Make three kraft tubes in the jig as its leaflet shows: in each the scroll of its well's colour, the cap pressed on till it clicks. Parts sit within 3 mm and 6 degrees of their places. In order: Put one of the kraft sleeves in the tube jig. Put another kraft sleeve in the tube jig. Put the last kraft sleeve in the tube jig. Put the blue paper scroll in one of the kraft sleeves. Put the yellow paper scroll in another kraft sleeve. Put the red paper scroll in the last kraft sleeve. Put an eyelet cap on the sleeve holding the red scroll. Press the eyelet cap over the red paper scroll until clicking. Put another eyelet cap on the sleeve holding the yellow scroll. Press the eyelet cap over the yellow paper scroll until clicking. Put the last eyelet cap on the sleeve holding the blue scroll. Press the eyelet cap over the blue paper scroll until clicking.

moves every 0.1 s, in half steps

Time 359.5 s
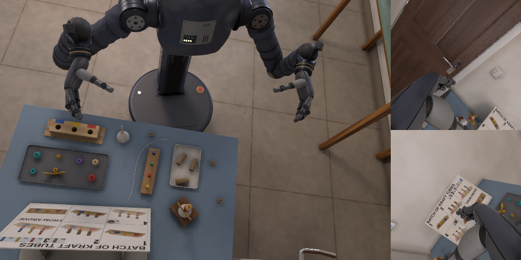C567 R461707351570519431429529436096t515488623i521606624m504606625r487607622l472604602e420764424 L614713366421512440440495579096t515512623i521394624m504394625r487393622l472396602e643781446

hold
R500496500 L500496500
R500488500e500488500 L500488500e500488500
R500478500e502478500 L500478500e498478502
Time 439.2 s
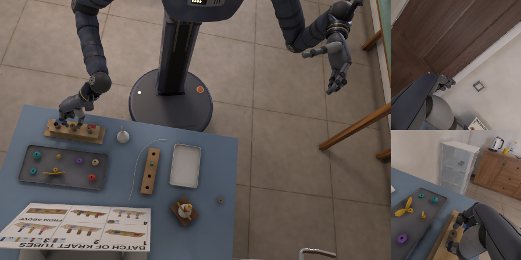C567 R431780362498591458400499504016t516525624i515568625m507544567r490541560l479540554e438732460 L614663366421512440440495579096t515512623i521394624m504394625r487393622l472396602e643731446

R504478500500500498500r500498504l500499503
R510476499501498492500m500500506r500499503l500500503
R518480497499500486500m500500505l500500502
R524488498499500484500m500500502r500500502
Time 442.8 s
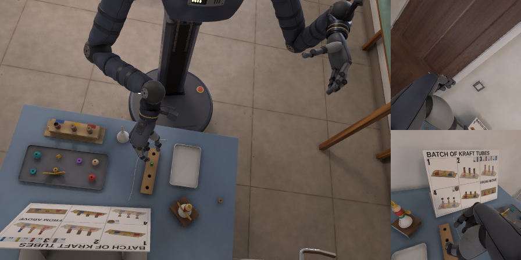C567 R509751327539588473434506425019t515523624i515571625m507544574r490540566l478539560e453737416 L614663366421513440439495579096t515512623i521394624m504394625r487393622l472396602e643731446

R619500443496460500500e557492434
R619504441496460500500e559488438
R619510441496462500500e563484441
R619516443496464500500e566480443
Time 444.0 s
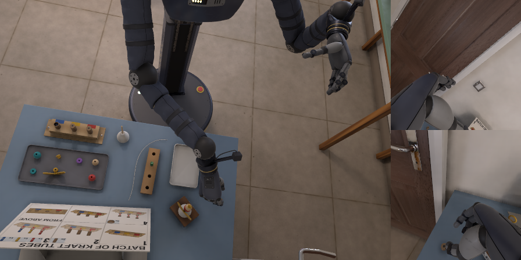C567 R569767298548588494489500401019t515523624i515571625m507544574r490540566l478539560e494722386 L614663365421512440439495579096t515512623i521394624m504394625r487393622l472396602e643731446

hold
hold
hold
R500506500 L500506500
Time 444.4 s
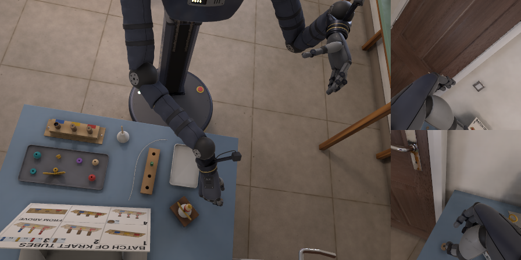C567 R569767298548587494488500401019t515523624i515571625m507544574r490540566l478539560e494723386 L614663366421512440440495579096t515512623i521394624m504394625r487393622l472396602e643731446

R500520500e498516498 L500518500e500518502
R500536500e500534498 L500534500e500536500
R498550500e500544500 L500550500e496548504
R500550500e502544500 L500550500e494548506
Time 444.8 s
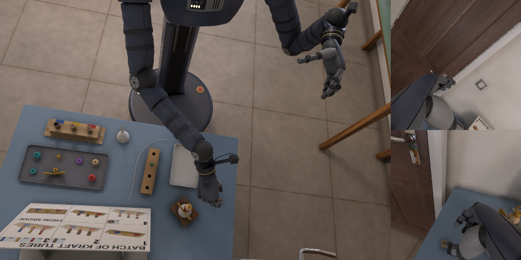C567 R568776298548587494488500401019t515523624i515571625m507544574r490540566l478539560e494728386 L614672366421513440440495580096t515512623i521394624m504394625r487393622l472396602e642737447

R500546500e502542500 L500546500e498544504
R500542502e502542500 L500542502e500542500
R500536502e500542500 L500538500e504538496
R500526500e496538498 L498524500e511530489
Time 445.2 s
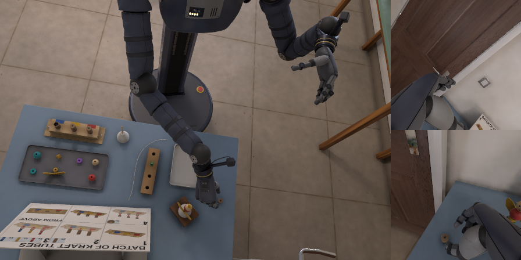C567 R569784298548587494488500401019t515523624i515571625m507544574r490540566l478539560e495738386 L614680366421512440440495580096t515512623i521394624m504394625r487393622l472396602e641747448

hold
hold
hold
L500502502
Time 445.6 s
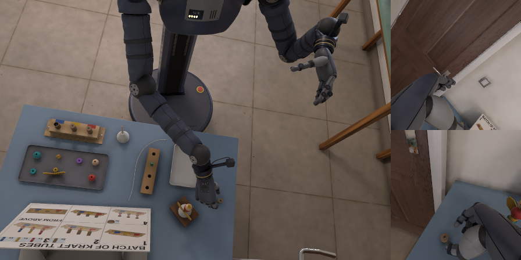C567 R569785298548587494488500401019t515523624i515571625m507544574r490540566l478539560e494740386 L614681366421512440440495580096t515512623i521394624m504394625r487393622l472396602e643748446

hold
R504506500
R510520499
R516530499
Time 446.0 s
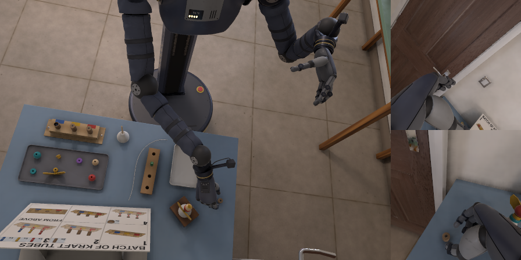C567 R570788298548587494488500401019t515523624i515571625m507544574r490540566l478539560e495740386 L614681366421512440440495579096t515512623i521394624m504394625r487393622l472396602e643748446

R520532500e521488494
R516528499e515484487
R510522497e513486489
R506516498e510490495
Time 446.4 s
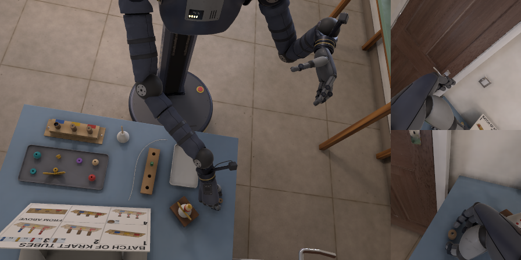C567 R573793297548587494488500401019t515523624i515571625m507544574r490540566l478539560e499737384 L614681365421512440439495579096t515512623i521394624m504394625r487393622l472396602e643748446

R504506500e504496496
hold
hold
Rt499500500
Rt499504500i500495500
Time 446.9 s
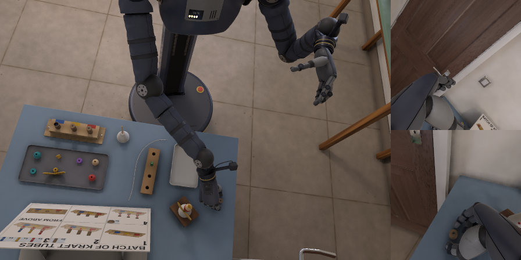C567 R573794297548587494488500401019t515523624i515571625m507544574r490540566l478539560e500736384 L614681366421512440440495580096t515512623i521394624m504394625r487393622l472396602e643748446

hold
Rt500505500i500495500
Rt500505500i500495500
Rt499505500i500495500
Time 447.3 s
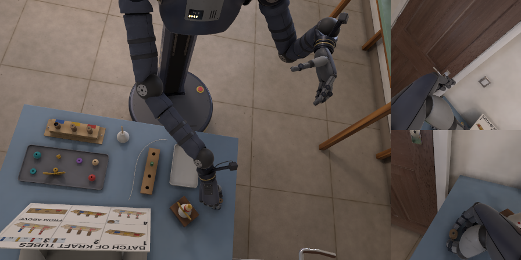C567 R573793297548587494488500401010t516528625i515564626m507544574r490540566l478539560e500736384 L614681366421512440440495579096t515512623i521394624m504394625r487393622l472396602e643748446

Rt499505500i500494500
Rt499505500i500494500
Rt499501500i500498500
Rt500506498i501495498m500500499l501500499
Rt500510497i501491497m500500497r500500497l501500497
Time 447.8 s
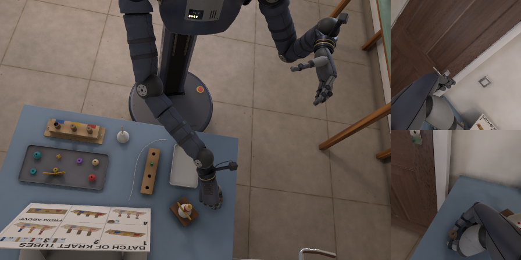C567 R573793297548587494488500401007t516530625i515560626m507544574r490540566l479539560e500736384 L614681366421512440440495579096t515512623i521394624m504394625r487393622l472396602e643748446

Rt500513496i502489496
Rt500509498i501493498m500500497l501500497
R500494500t500505499i501496499m500500497r500500497l501500497
R500478500m500500497e487494491
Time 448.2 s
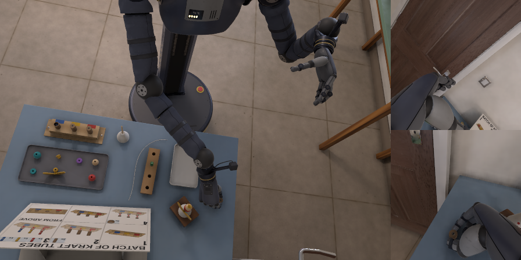C567 R573793297548587494488500401006t516531625i516560626m507544570r491540562l479539556e499736384 L614681366421512440440495579096t515512623i521394624m504394625r487393622l472396602e643748446

R495466508m500500497r500500497l500501498e469498490
R482464531498502502500m500500497r499501498e445518506
R460470557498508504500t500506498i500494498e426540525
R438468576498512504500t500507498i500493498l500501499e411548539
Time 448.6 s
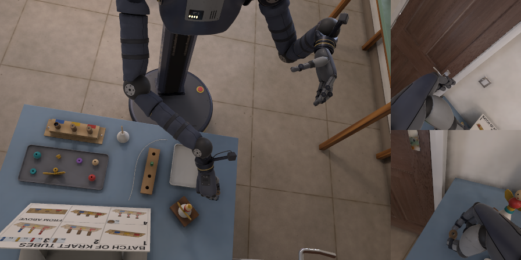C567 R568786305546588491484498401006t515531624i515560626m507544567r490541560l479540554e489740385 L614681365421512440440495580096t515512623i521394624m504394625r487393622l472396602e643748446

R423466584498516504500t501508497i501492497m500500498r500501498e408546551
R404464579498522504500t501509497i502491497m500501498l500501498e413542560
R389464568500526504500t501510497i502490497m500501497r500501498e413532558
R376466553502530502500t501512497i502489497r500501498l500501498e414520550
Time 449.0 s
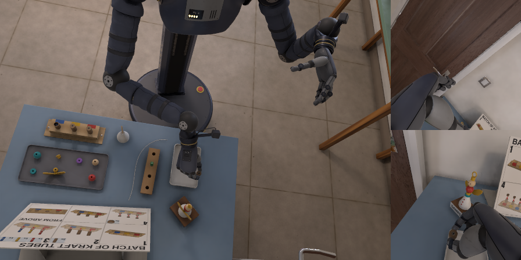C567 R546778321542589482468496405006t516531624i516560625m507545564r490542558l478541552e470749397 L614681366421512440440495580096t515512623i521394624m504394625r487393622l472396602e642748446

R371470540502534502500e416508546
R367474532504534502500r500501499e421500542
R364476526504534502500t501511497i501489496e423494540
R362476522506536502500e425488538
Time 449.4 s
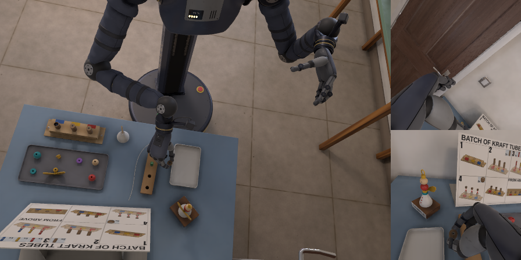C567 R518772328535590474445497416006t516532624i516560626m507545563r490543556l478542551e452750406 L614681366421512440440495580096t515512623i521394624m504394625r487393622l472396602e643748446

R362478522506536500500e429482539
R364480522506536500500e429478539
R362482522508536503500e431474539
R362484522508536503500e433468541
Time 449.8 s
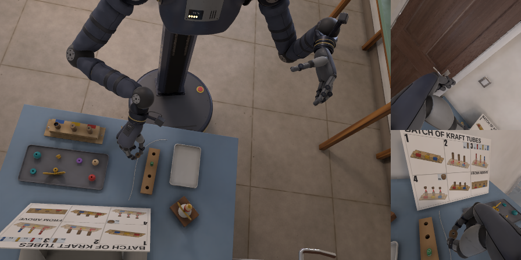C567 R489768333528591470426501433006t516532624i516560625m507545563r490543556l478542551e437745415 L614681366421512440440495580096t515512623i521394624m504394625r487393622l472396602e643748446

R362486526508536503500e432462545
R363486530506536502500e434458547
R365488532506534502500
R365490536508534503500
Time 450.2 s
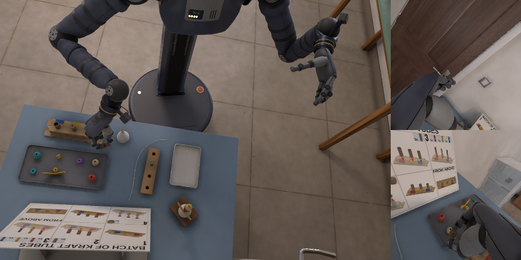C567 R460765340519593468411502454006t516532624i516560625m507545563r490543556l478542551e423736426 L614681366421512440440495580096t515512623i521394624m504394625r487393622l472396602e642748446

R367494540508534503500
R370498546506534502500e449444558
R374502553506534502500
R379510563506536504500
